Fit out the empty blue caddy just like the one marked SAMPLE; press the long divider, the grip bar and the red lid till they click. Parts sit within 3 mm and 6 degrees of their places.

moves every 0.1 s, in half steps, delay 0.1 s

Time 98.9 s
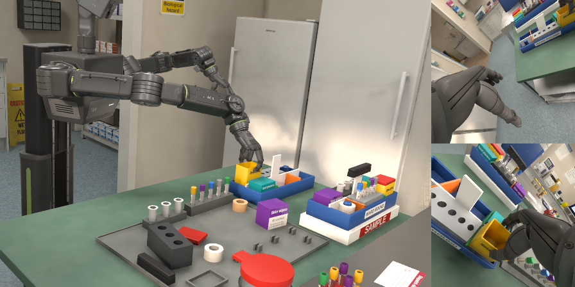C516 R537617602497600498573500431049t513507604i520569605m506569605r491536547l482535543e451559588 L510584710500600500404500529081t513510603i518411604m503410605r489410602l476412586e438556773

R495516497t500499500i500501500m500501500e501524504
R498506499t500499500i500501500m500502500
Rt500498500i500502500m500502500
Rt500498500i500503500m500503500
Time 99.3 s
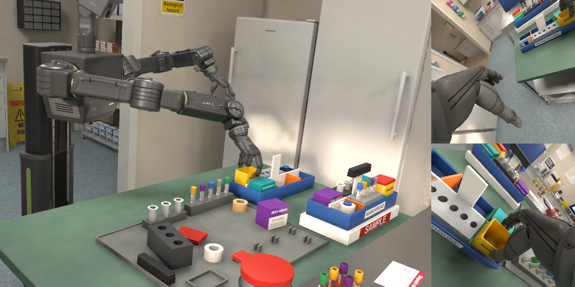C516 R536620602497600498572500431052t513506604i520570605m506570605r491536547l482535543e451563588 L510584710500600500404500529081t513510603i518411604m503410605r489410602l476412586e438555773

Rt500495500i500507500m500506500r500500501l500499501
Rm500506500r500499504
Rr500499503l500498504
Rt500499500r500499505l500499503
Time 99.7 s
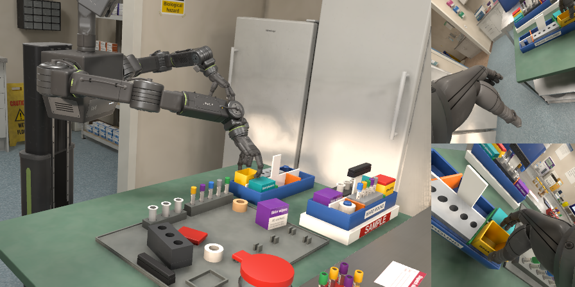C516 R537621602497600498572500431062t513502605i520576605m506576605r491535549l481535543e451563588 L510584710500600500404500529081t513510603i518411604m503410605r489410602l476412586e438555773

Rr500499504l501499505
Rr500499504
Rr500500502l501500503
R495498497r500500501
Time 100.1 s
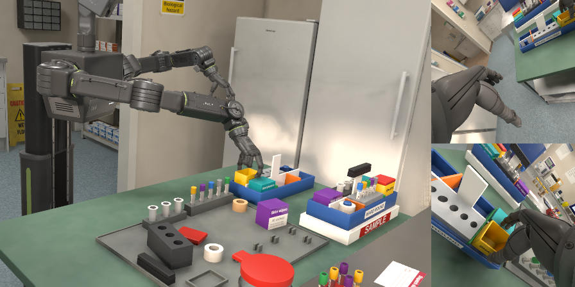C516 R537621602497600498572500431064t513500604i520577605m506577605r492534555l482533549e451563588 L510584710500600500404500529081t513510603i518411604m503410605r489410602l476412586e438555773

R494498495l500500501
hold
hold
hold
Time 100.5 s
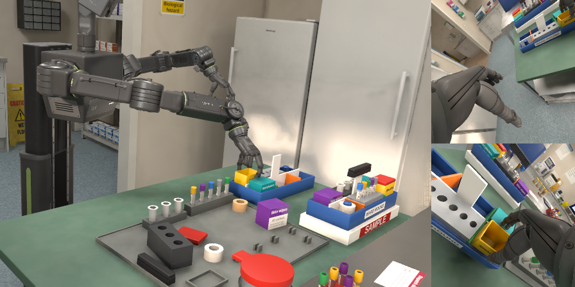C516 R536621601497600498573500431064t513500604i520577605m506577605r492534555l482533550e451563588 L510584710500600500404500529081t513510603i518411604m503410605r489410602l476412586e438555773

hold
R491472492500498500500
R484450482500492500500
R467442452500480500500
R447452422500466500500
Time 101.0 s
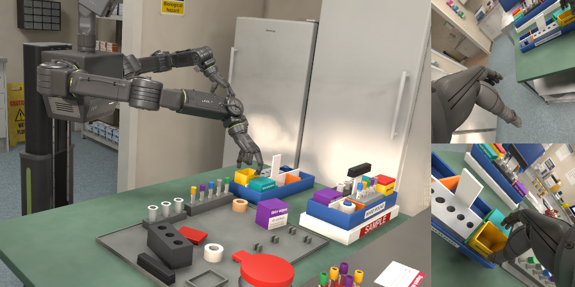C516 R536617600498600497574500433064t513500604i520577605m506577605r492534555l482533550e450562586 L510584710500600500404500529081t513510603i518411604m503410605r489410602l476412586e438555773

R432472397500456500500e434464349
R424486385500450500500
R421494382501448502500
R419498382501446502500
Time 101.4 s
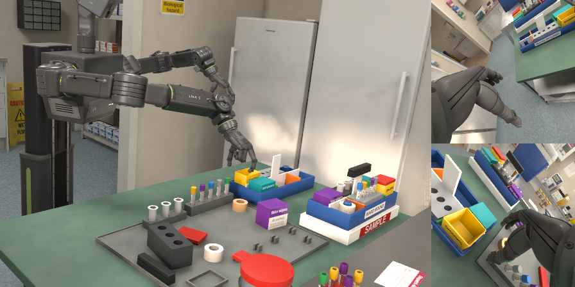C516 R527612585499600496587499450065t513500604i520577605m506577605r492534555l482533550e442556564 L509584710500600500404500529081t513510603i518411604m503410605r489410602l476412586e438556773

R418500380501446502500
R420502380500446500500
R420502378500446500500e390504410
R422502379502446499500
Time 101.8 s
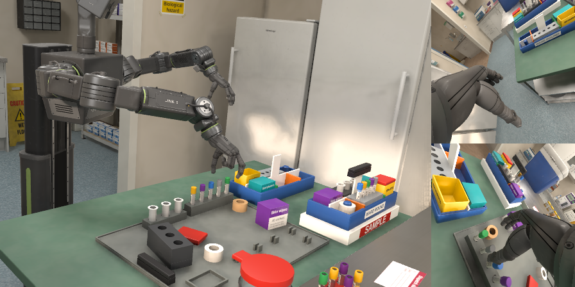C516 R514612565499600496598500480065t513500604i520577605m506577605r492534555l482533550e422556541 L509584710500600500404500529081t513510603i518411604m503410605r489410602l476412586e438556773

R423500381502448499500
R426500384500450500500
R431500395500454500500
R438500406500458500500
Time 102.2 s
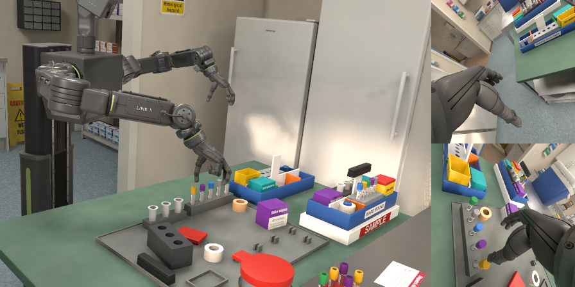C516 R504613549500600496600500504065t513500604i520577605m506577605r492534555l482533550e410557534 L509584710500600500404500529081t513510603i518411604m503410605r489410602l476412586e438556773

R449500421500464500500
R461500439500472500500
R473500460500482500500
hold
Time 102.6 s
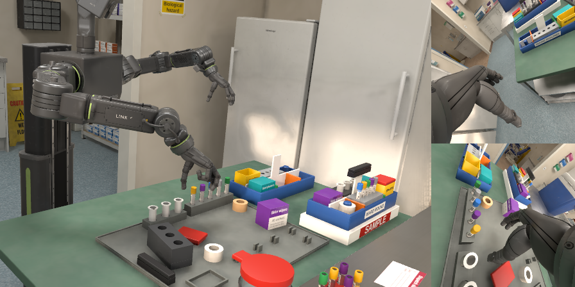C516 R496613536501600497597500523065t513500604i520577605m506577605r492534555l482533550e400560529 L509584710500600500404500529081t513510603i518411604m503410605r489410602l476412586e438556773

hold
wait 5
R499500502
hold
hold
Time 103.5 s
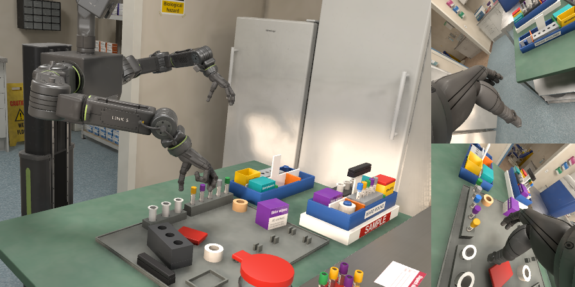C516 R495613535501600497597500525065t513500604i520577605m506577605r492534555l482533550e399560529 L509584710500600500404500529081t513510603i518411604m503410605r489410602l476412586e438556773

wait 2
Ri499501500m499499500
Rt500498500i498504500m499490499
R498498501t499494500i495508500m498473487
Rt500491499i494509499m500464468
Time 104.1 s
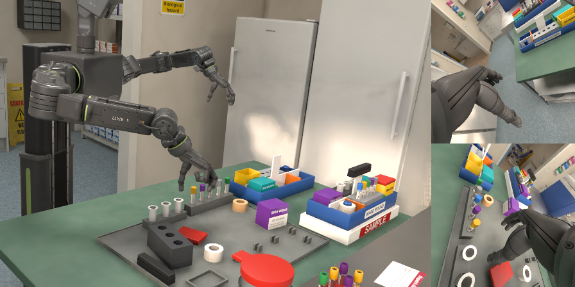C516 R496613536501600497597500525064t513499605i519580605m505571604r492534555l482533550e399560529 L509584710500600500404500529081t513510603i518411604m503410605r489410602l476412586e438556773

Rt500492499i495507499m501472464
Rt500495499i497503499
hold
Rm500499495
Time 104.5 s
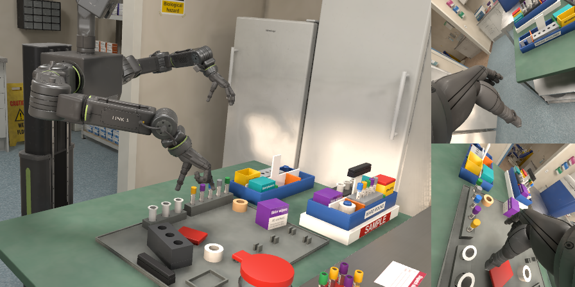C516 R496613536501600497597500525060t513490603i513589604m505537566r492534555l482533550e399560529 L509584710500600500404500529081t513510603i518411604m503410605r489410602l476412586e438556773

Rm500500496
B502496500
B509486499
B518473499
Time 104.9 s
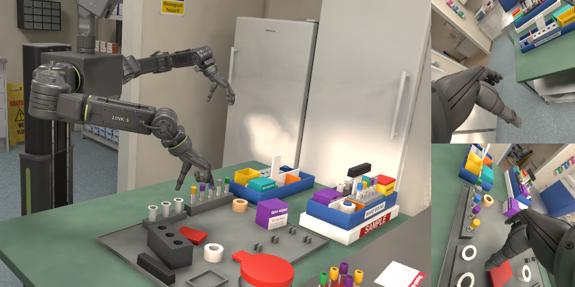C516 R496613535501600496597500525061t513490603i513589604m505537563r492534555l482533550e399560529 L510584709500600500404500529081t513510603i518411604m503410605r489410602l476412586e439556772

B525462499
B527459498
B524464498
B516477499
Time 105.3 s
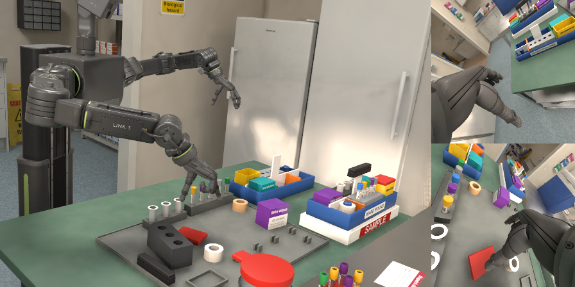C516 R501614516500600497597500524061t513490603i513589604m505537563r492534555l482533550e403560513 L515584690500600500405499530081t513510603i518411604m503410605r489410602l476412586e444555757

hold
hold
hold
hold
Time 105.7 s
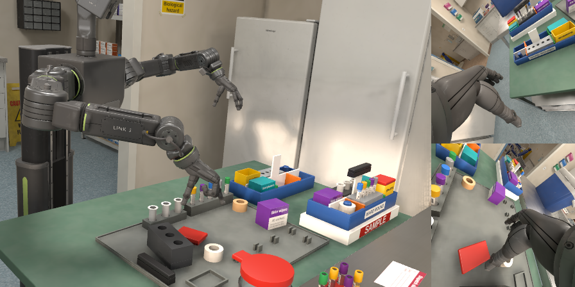C516 R501612513501600496597500524061t513490603i513589604m505537563r492534555l482533550e405560506 L516584687500600500405500530081t513510603i518411604m503410605r489410602l476412586e445556750

hold
hold
hold
hold
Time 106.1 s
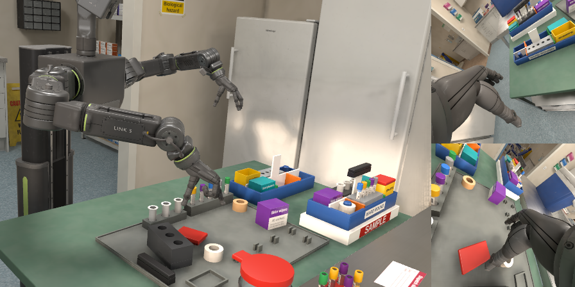C516 R502613512501600497597500524061t513490603i513589604m505537563r492534555l482533550e405560507 L517584686500600500405500530081t513510603i518411604m503410605r489410602l476412586e446556750

hold
hold
hold
hold
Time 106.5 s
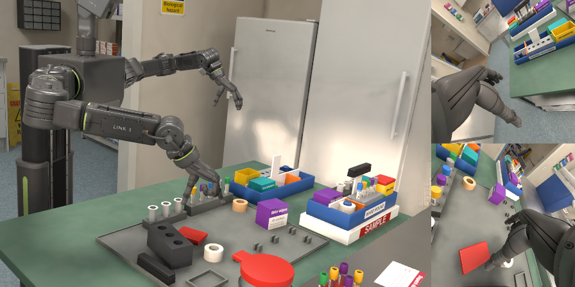C516 R501613513501600497597500524061t513490603i513589604m505537563r492534555l482533550e405560507 L516584687500600500405500530081t513510603i518411604m503410605r489410602l476412586e446556750

hold
hold
R484500482500492500500t500504501i500496501
R471504461501482502500t500509501i500490501
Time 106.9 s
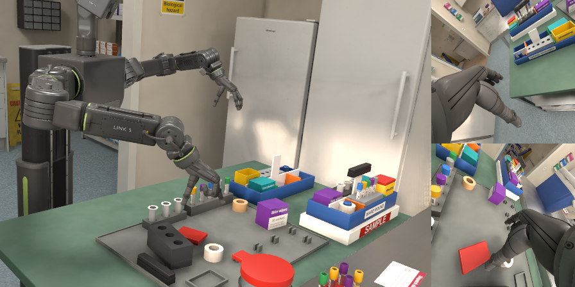C516 R501613512501600497597500525059t513491604i513588604m505537563r492534555l482533550e405560507 L516584687500600500405500530081t513510603i518411604m503410605r489410602l476412586e446556750

R455508432501470504500t500511501i500489501
R444510419504462505500t500513500i500488500
R443510415504460505500t500511500i500488500
R445508420504464505500t500511500i500488500
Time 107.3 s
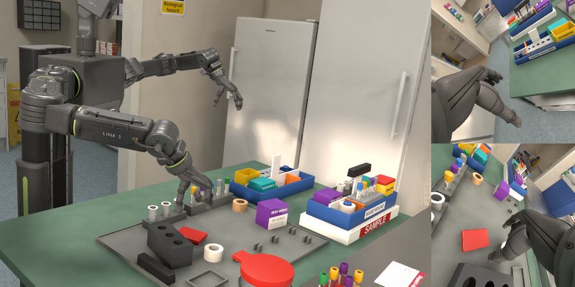C516 R495614503499600497592502538039t513504605i513574605m505537563r492534555l482533550e403562506 L516584687500600500405500530081t513510603i518411604m503410605r489410602l476412586e446556750

R455506432501468504500t500512500i500488500
R463506446501474504500t500511500i500493500
R475504466t500508500i500495500
Rt500499500i500497500
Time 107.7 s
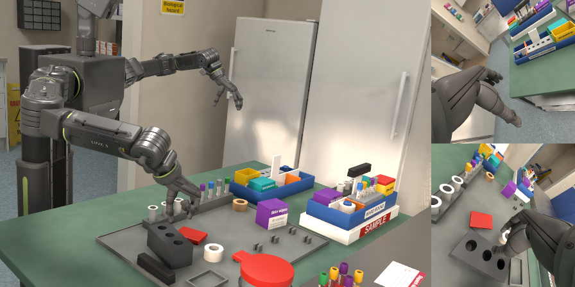C516 R488616492497600499584503554018t513518605i513561605m505537562r492534555l482533550e404565506 L516584687500600500405500530081t513510603i518411604m503410605r489410602l476412586e446556750

Rt500503499i500491499m500500498r500500499l500500499
R496498499t500501500i500499500m500500499r500500501l501500500
Rt500506499i500496499r500500499l500500499
Rt500501500i500502500m500500501r500500501l500500501
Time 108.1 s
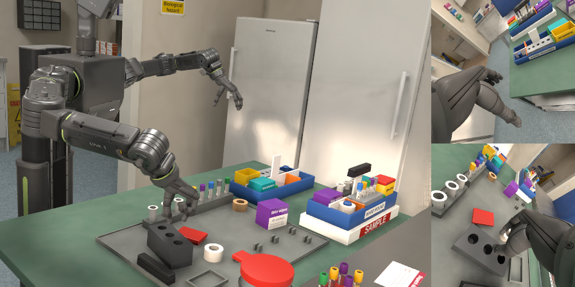C516 R488616491497600499583504555015t513519604i513556605m505537561r492534555l482533550e404565506 L516584687500600500405500530081t513510603i518411604m503410605r489410602l476412586e446556750

R498502501
R498516501498500499500
R498532501
R498544501
R498548501t500502500i500499500e509512503
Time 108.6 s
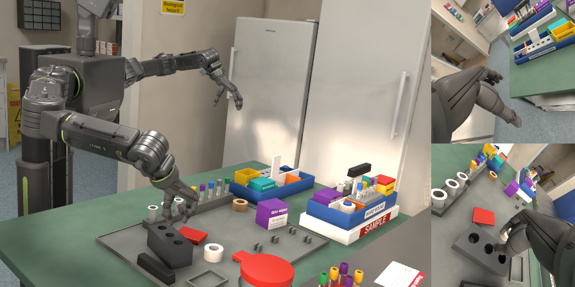C516 R488619491497600498583504555014t513521604i513557605m505537562r492534556l482533551e404566506 L516584687500600500405500530081t513510603i518411604m503410605r489410602l476412586e446556750

R498540501t500504500i500497500
R498532501t500504500
Rt500504500i500497500
Rt500503500i500497500
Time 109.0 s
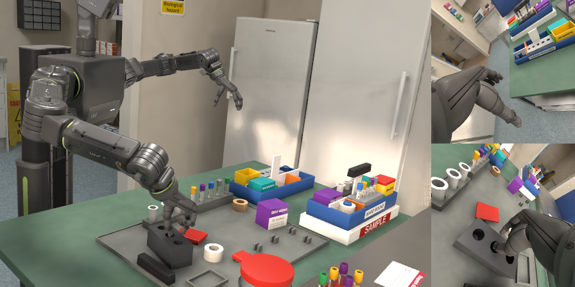C516 R488624491497600498583504555010t513524604i513555605m505537562r492534556l482533551e404567507 L516584687500600500405500530081t513510603i518411604m503410605r489410602l476412586e446556750

Rt500503500i500497500
Rt500504500i500496500
Rt500503499i500497499l500500499
R498500501t501512496i502489496m500500498r500500498l500500498
Rt502520492i503481492m500500497
Rt502522491i503480491r500500497l501500498
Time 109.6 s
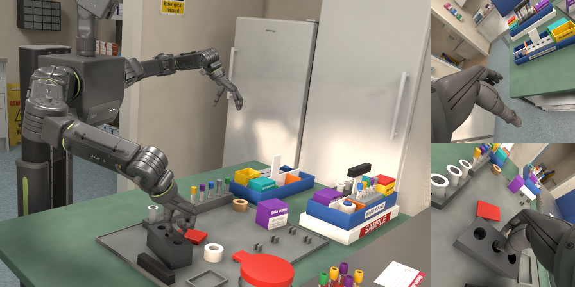C516 R488626491497600497583504555004t513527604i513552605m505537561r492534555l482533549e405568507 L516584687500600500405500530081t513510603i518411604m503410605r489410602l476412586e446556750

Rt502522491i504479491m500500497l501501498
Rr500500498
R499496502m500500497r500500498l500500498
R499478504498502501500r500500498l500500498
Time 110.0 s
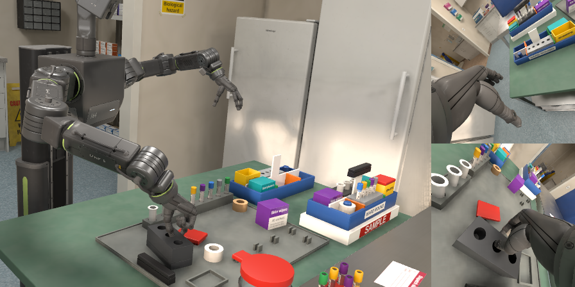C516 R488626491497600497583504555004t513528604i513551605m505537558r492534552l482534547e405568507 L516584687500600500405500530081t513510603i518411604m503410605r489410602l476412586e446556750

R503456510500504500500
R514436531500512500500m500500498r500500498l500500498
R525428555500520500500
R538434578500528500500
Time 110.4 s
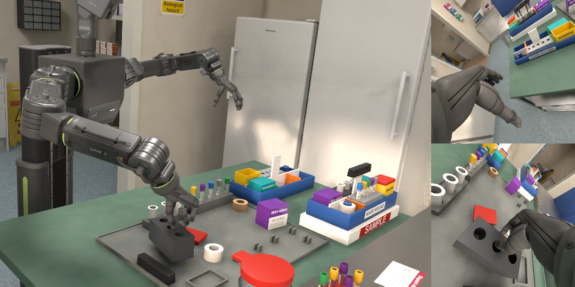C516 R489620493497600497585504552004t513528604i513551605m505537555r492534550l482534545e403566506 L516584687500600500405500530081t513510603i518411604m503410605r489410602l476412586e446556750

R545444587500532500500m500501498r500501498l500501499
R545456587500532500500
R541466580500530500500
R533474567502526499500e516478506
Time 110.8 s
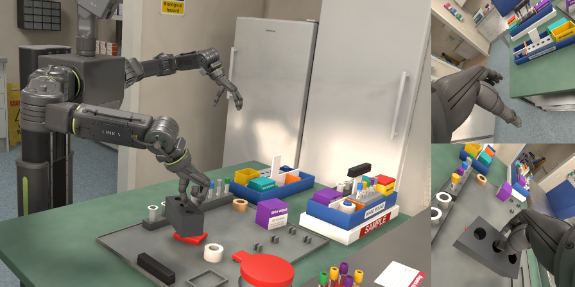C516 R495612505496600497592505538004t513528604i513551605m505538553r492534548l482535544e403562506 L516584687500600500405500530081t513510603i518411604m503410605r489410602l476412586e446556750

R524478553501520498500
R517484535
hold
hold
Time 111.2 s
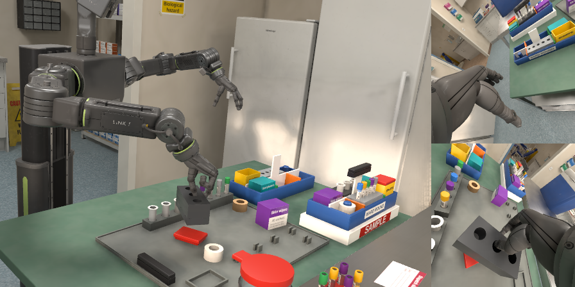C516 R499609513496600498596504528004t513528604i513551605m505538553r492534548l482535543e405559507 L516584687500600500405500530081t513510603i518411604m503410605r489410602l476412586e446555750

R499498502500502500500
hold
hold
hold
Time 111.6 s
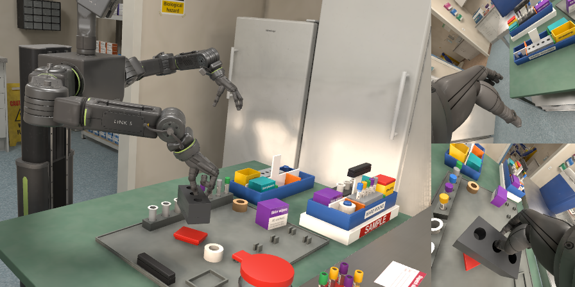C516 R500609514496600498596504527004t513528604i513551605m505538553r492534548l482535543e405558507 L516584687500600500405500530081t513510603i518411604m503410605r489410602l476412586e446555750

hold
B503506498
B507517494
B512530489
B517541485
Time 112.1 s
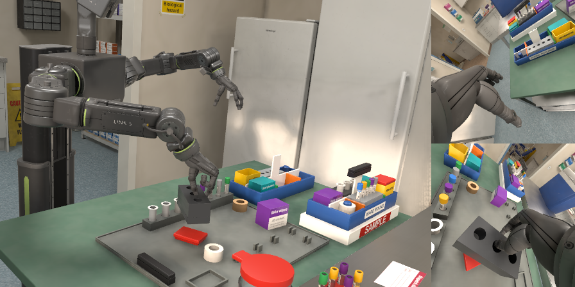C516 R500609515497600499596503526004t513528604i513551605m505538553r492534548l482535543e407558511 L519583687500600501405500531081t513510603i518411604m503410605r489410602l476412586e451555754

B521550482
B524557479
B526561477
B527562477
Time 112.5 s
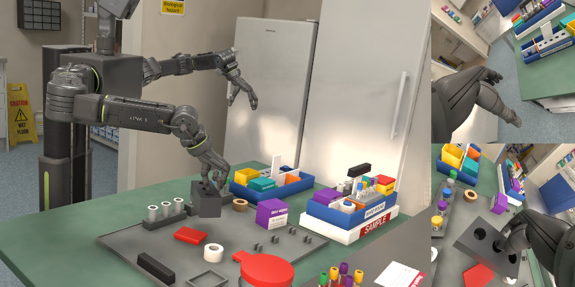C516 R508609526496600498597504522004t513528604i513551605m505538553r492534548l482535543e414558524 L535584697500600500406500535081t513510603i518411604m503410605r489410602l476412586e467555764

B525560478
B523555480
B520547483
R493498498500500500500 B516538486
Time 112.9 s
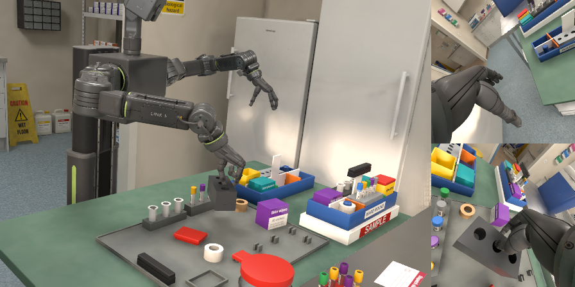C516 R519609538496600499599504516004t513528604i513551605m505538553r492534548l482535543e424558542 L556584708499600500409500541081t513510603i518411604m503410605r489410602l476412586e493555779

B511527490
B506514494
hold
hold
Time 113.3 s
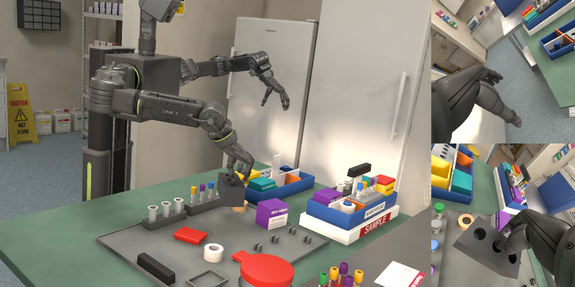C516 R524609544496600499599504513004t513528604i513551605m505538553r492534548l482535543e429558550 L567584712499600500410500544081t513510603i518411604m503410605r489410602l476412586e506555785

hold
hold
hold
hold
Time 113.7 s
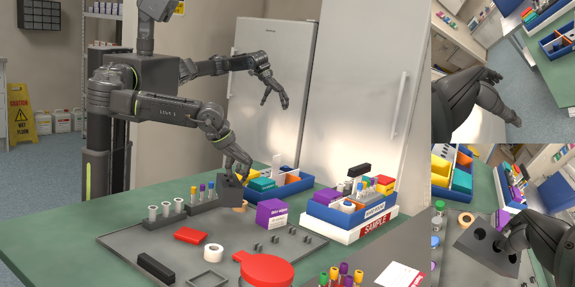C516 R523609543496600499599504513004t513528604i513551605m505538553r492534548l482535543e429558550 L566584711500600500410500544081t513510603i518411604m503410605r489410602l476412586e505555785

hold
hold
hold
hold
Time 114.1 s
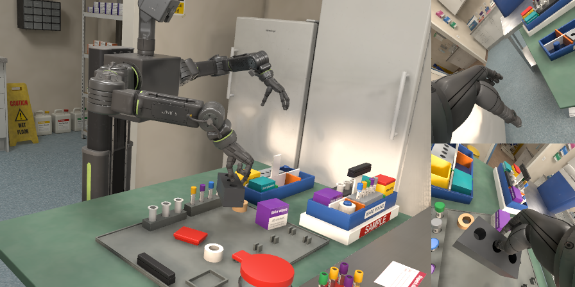C516 R524609543496600499599504513004t513528604i513551605m505538553r492534548l482535543e429558550 L566584711500600500410500544081t513510603i518411604m503410605r489410602l476412586e505555785

hold
R506478513500504500500
R516460526500510500500
R536446552500522500500
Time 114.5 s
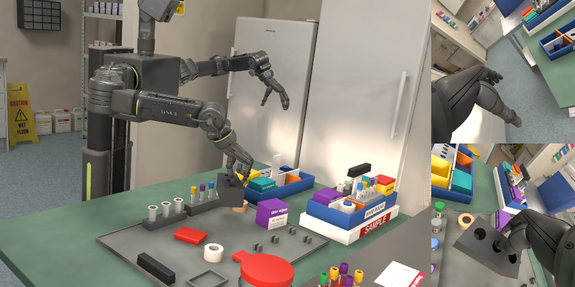C516 R524608544496600499599504512004t513528604i513551605m505538553r492534548l482535543e430558550 L566584711500600500410500544081t513510603i518411604m503410605r489410602l476412586e506555785

R556444577500532500500
R571450598500540500500t504522491i504480491r500501499l500501499
R579454610500544500500e581458526
R582458613499546498500
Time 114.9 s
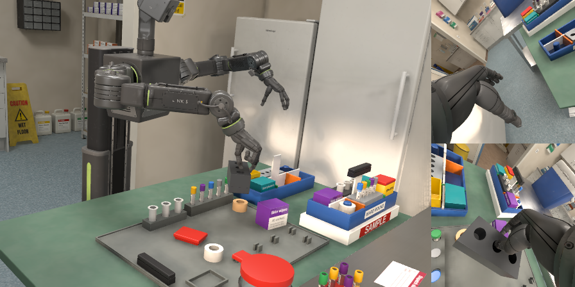C516 R531601553495600500600505499004t513528604i513551605m505538553r492535547l482535543e435554551 L566584711500600500410500544081t513510603i518411604m503410605r489410602l476412586e506555785

R582458613499546498500
R582458613499548498500
R582458613501548498500
R583458615501548498500e615464576
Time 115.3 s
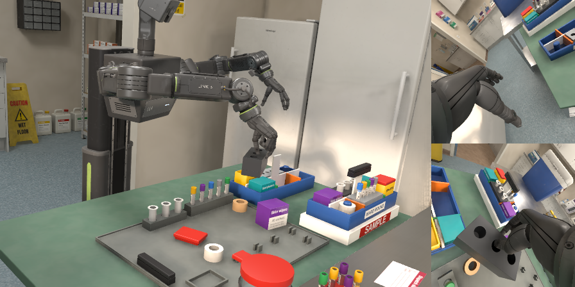C516 R544595570495600500597505475004t514528604i513551605m505538553r492535547l482536543e449548557 L566584712500600500410500544081t513510603i518411604m503410605r489410602l476412586e506555785

R583460615501548498500e617464590
R583462615499548498500e614448610
R580468614499546498500e609438628
R576492609499544498500t502522491r499501500e603444640
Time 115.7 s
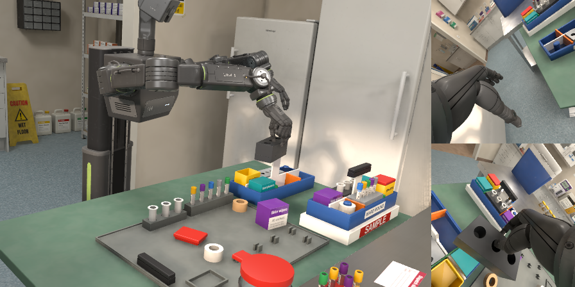C516 R558588590496600502586505449004t514528604i513551605m505538553r492535547l482536542e471540574 L566584712500600500410500544081t513510603i518411604m503410605r489410602l476412586e505555785

R569520598499542498500e593478635
R551560574499532498500e572518602
R533592547499520498500e553546566
R515608521499510498500e534560530
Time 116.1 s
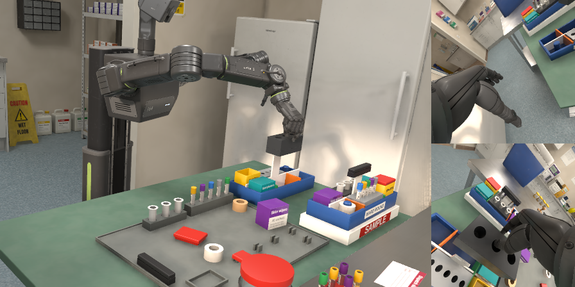C516 R568590603496600503574504433004t514528604i513551605m505538553r491536547l481536542e481537589 L566584712500600500410500544081t513510603i518411604m503410605r489410602l476412586e506555785

R504606507e522562512
R498590501
R496572501
R496546501
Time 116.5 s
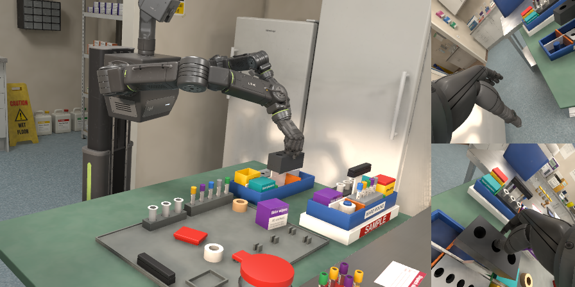C516 R570606606497600503571504430004t514528604i513551605m505538553r491536547l481536542e485545593 L566584711500600500410500544081t513510603i518411604m503410605r489410602l476412586e506555785

hold
R496508499t501521491
hold
hold
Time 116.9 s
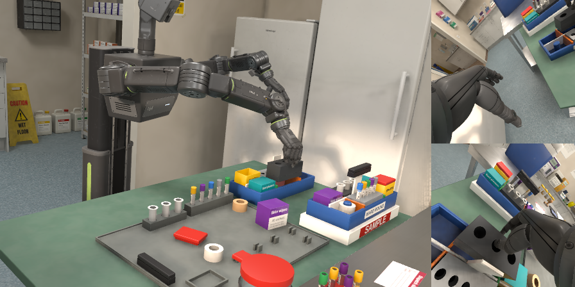C516 R570612606497600502571504430004t513528604i513551605m505538553r491536547l481536542e486549593 L566584712500600500410500544081t513510603i518411604m503410605r489410602l476412586e505555785

hold
hold
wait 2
R495498497
hold
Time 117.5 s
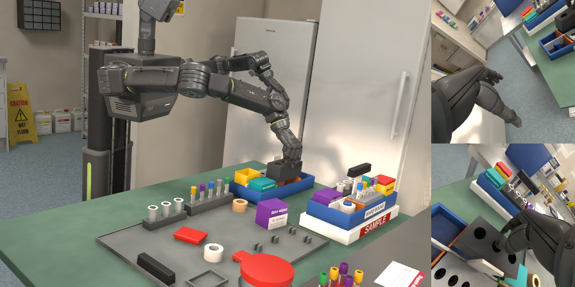C516 R570612606497600503571504430004t513528604i513552605m505538553r491536547l481536542e486549593 L566584712500600500410500544081t513510603i518411604m503410605r489410602l476412586e506555785

hold
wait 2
R495498497506500498500
R495500497510500497500
R493504496
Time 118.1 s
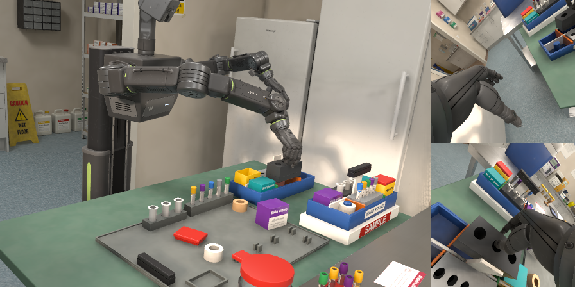C516 R570613606498600503571504430004t513528604i513552605m505538553r491536547l481536542e485549592 L566584712500600500410500544081t513510603i518411604m503410605r489410602l476412586e506555785

R493508498507500496500
R493508496
R493506498502500499500
R495506497499500502500
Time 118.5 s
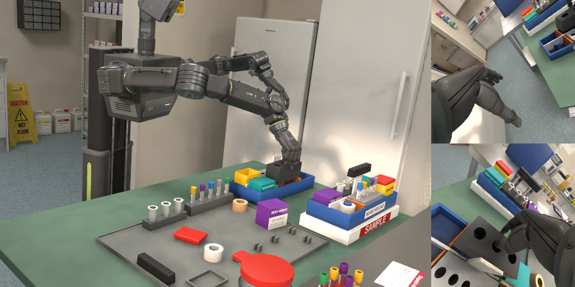C516 R570614606499600507571506430004t513528604i513552605m505538553r491536547l481536542e484549590 L566584712500600500410500544081t513510603i518411604m503410605r489410602l476412586e505555785

R496508501497500505500
R495508504495500504500
R493506506497500503500
R495508506497500503500
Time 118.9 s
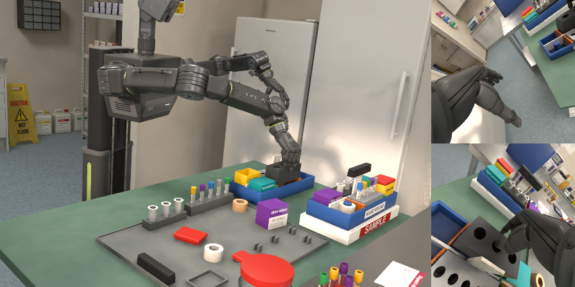C516 R569615606497600506571506430004t513528604i513552605m505538553r491536547l481536542e485550591 L566584712500600500410500544081t513510603i518411604m503410605r489410602l476412586e505555785

R495512504
R498516501
R498518501498500501500
hold
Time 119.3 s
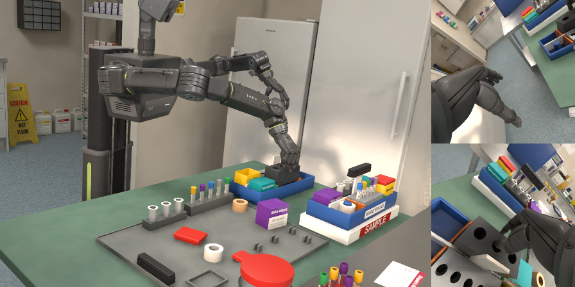C516 R569617606496600505571506430004t513528604i513552605m505538553r491536547l481536542e486552592 L566584712500600500410500544081t513510603i518411604m503410605r489410602l476412586e506555785

hold
R498502499
hold
hold
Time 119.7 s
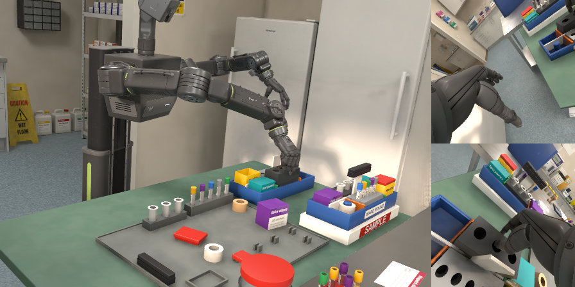C516 R569619606496600504571506430004t513528604i513552605m505538553r491536547l481536542e486552592 L566584712500600500410500544081t513510603i518411604m503410605r489410602l476412586e506555785

hold
R496512501
R496524501499498498500
R496534501
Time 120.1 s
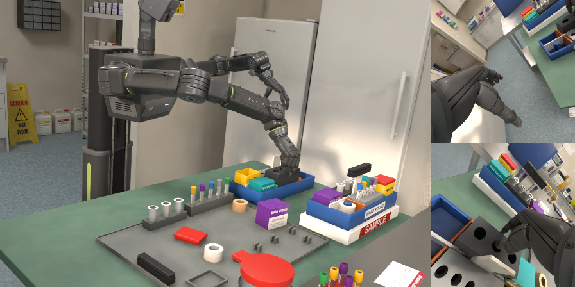C516 R569620606496600504571506430004t513528604i513552605m505538553r491536547l481536542e486553593 L566584712500600500410500544081t513510603i518411604m503410605r489410602l476412586e506555785

R496534501
R496526499
R496520499t501516494i502484494
R498512499t501506498i501495498
